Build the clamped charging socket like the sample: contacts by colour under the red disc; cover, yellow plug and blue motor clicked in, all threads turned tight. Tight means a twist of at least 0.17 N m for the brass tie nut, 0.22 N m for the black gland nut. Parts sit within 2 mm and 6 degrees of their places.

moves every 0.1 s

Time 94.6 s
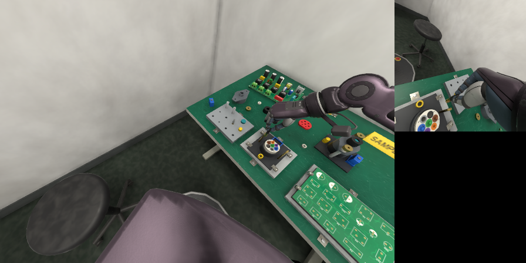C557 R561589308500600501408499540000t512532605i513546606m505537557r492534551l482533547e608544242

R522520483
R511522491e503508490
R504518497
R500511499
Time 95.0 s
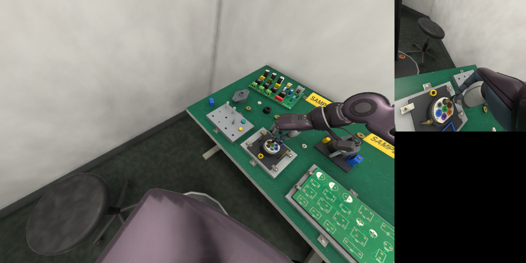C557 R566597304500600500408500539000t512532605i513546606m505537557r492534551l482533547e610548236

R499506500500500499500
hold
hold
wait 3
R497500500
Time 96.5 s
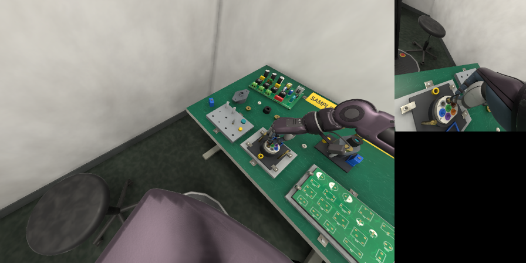C557 R565602305500600500408500539000t512532605i513546606m505537557r492534551l482533547e610550236

R500504499
R500504499
R499505499t502506498
R499505500
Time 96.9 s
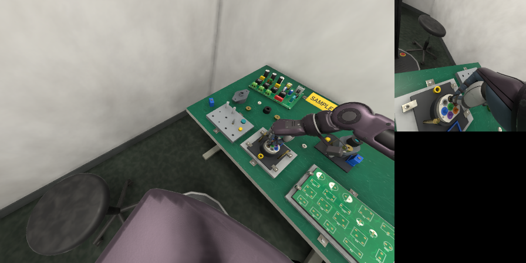C557 R566604304500600500408500539000t513532605i513546606m505537557r492534551l482533547e610551236

R499505500
R499505500
R499505500
R499504500
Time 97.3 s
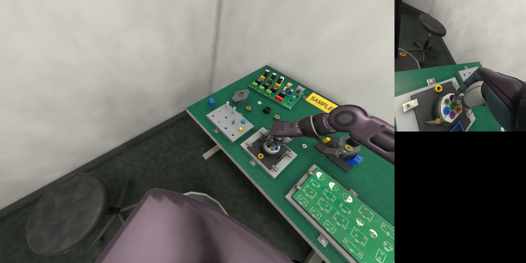C557 R566606304500600500408500539000t513532605i513546606m505537557r492534551l482533547e610552236

R499504500
R499505500
R499505500
hold
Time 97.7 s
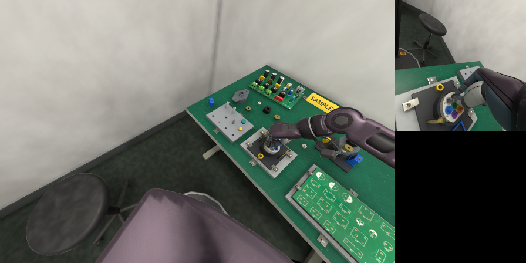C557 R566608304500600500408500539000t513532605i513546606m505537557r492534551l482533547e610554237

hold
hold
Rt500503499i500497499
Rt500501500i500501500
Rt500498500i500502500
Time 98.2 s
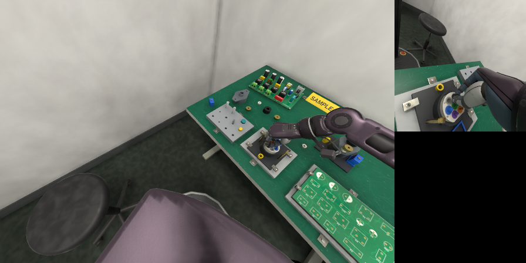C557 R566608305500600500408500539000t513531605i513547606m505537557r492534551l482533547e610554237

Rt500496500i499504500
Rt500493499i499508499m500500501r500500501l500500501
Rt500493499i499506499m500499503r500500502
Rt499493500r500499502l500500501
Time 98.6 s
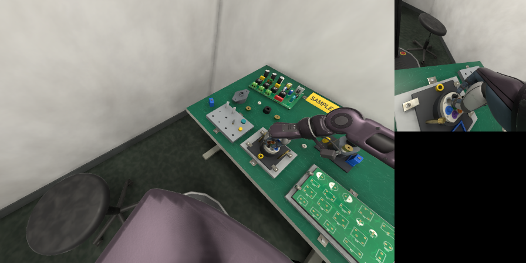C557 R566608304500600500408500539008t513525604i513553605m505536559r492534553l482533547e610554237

R499500500t499496500i500501500m500500503r500500502l500500501
R499494500t500501500l500500501
R498484501t500503500i500499500r500500502l500500501
R492475508m500500501l500500501e498487508
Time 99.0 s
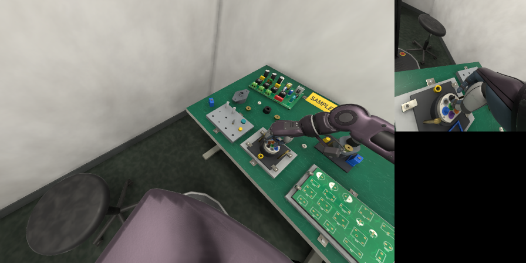C557 R565604305500600500408500540008t513524604i513554605m505536561r492534555l482533549e610552237

R483472519l500500501e494484521
R473477532e487486535
R466488540l500499501e481493544
R463496545e475499549
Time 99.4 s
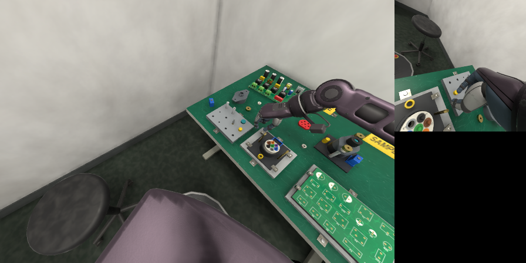C557 R555597318500600500408500539007t513525604i513553605m505536562r492534555l482533550e605548249

R462499546e471500547
R463506543e469505544
R467516539e469511537
R476526529e475516526
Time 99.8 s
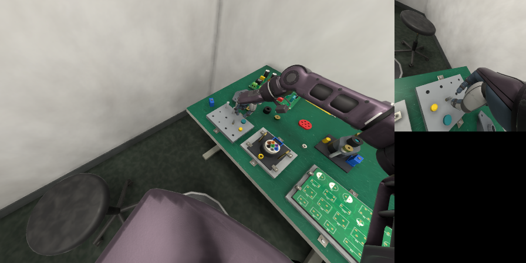C557 R541601335500600499408500539007t513525604i513553605m505536562r492534555l482532550e593549267

R487532515e485518514
R495529504
R499523500
R500513499
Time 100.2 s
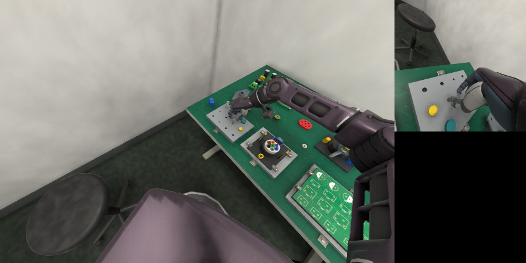C557 R539611338500600500408500539007t513525604i513553605m505536562r492534555l482532550e588556272

hold
R499501499
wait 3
R499499500
R499499501
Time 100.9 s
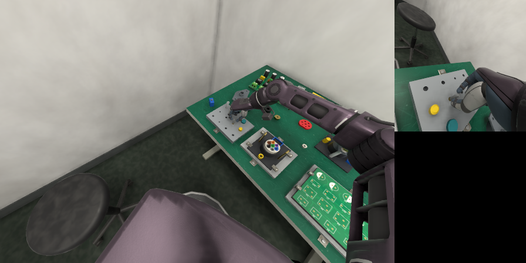C557 R539612337500600500408500539007t513525604i513553605m505536562r492534555l482532550e588557271

hold
R499500500
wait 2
Rt500504500i501496500
hold
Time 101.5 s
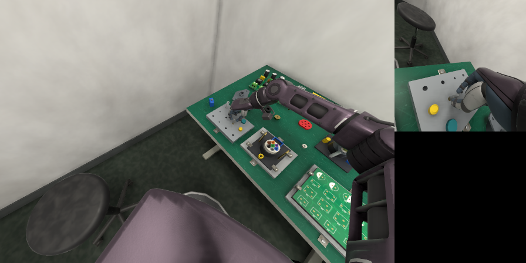C557 R539612338500600500408500539004t513527604i513551605m505536562r492534555l482532550e588557271

Rt499504500i500496500
Rt500504500i500496500
Rt500504500i500496500
Rt500504500i500495500
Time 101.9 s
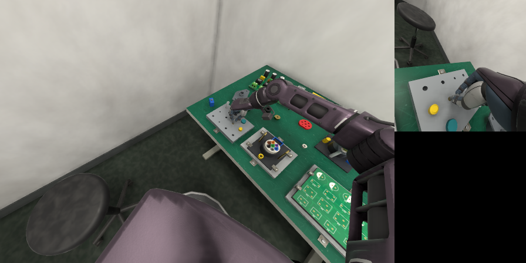C557 R539612338500600500408500539000t513531605i513547606m505536562r492534555l482532550e588557271

Rt500501500i500498500
Rt501504498i501495498m500500499r500500499l500501499
R499499500m500500498r500500498l501500498
R499495500t500507498i501494498m500500497r500500497
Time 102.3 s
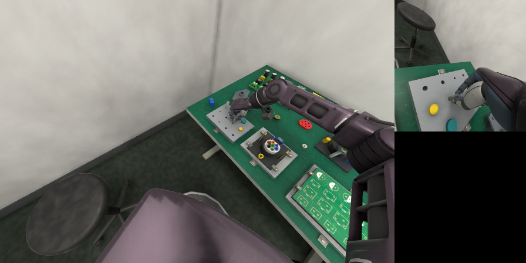C557 R539612338500600500408500539000t513531604i514546605m505536561r492534554l482533549e588557271

R499492500l500500498
R499493499m500500498r500500498
Rt501506499m500500498l500501499
hold
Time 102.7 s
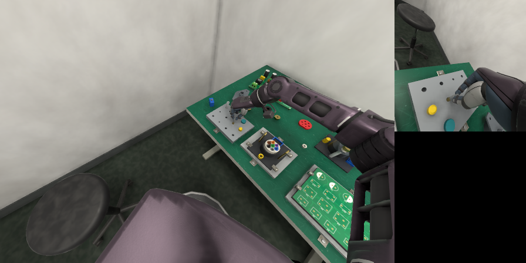C557 R539610338500600500408500539000t512532605i514546606m505536558r492534552l482533547e588556271

Rr499501499l500501499
hold
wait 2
R498499500
hold
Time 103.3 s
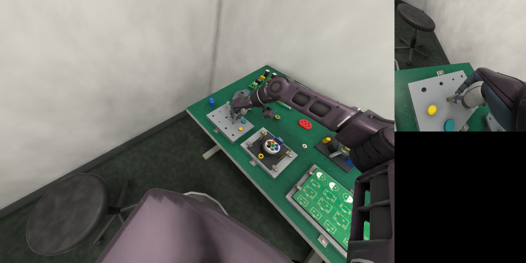C557 R539610338500600500408500539000t512532605i514546606m505536558r491534551l482534546e588556271

hold
hold
R499490499
R499478499
R499464499
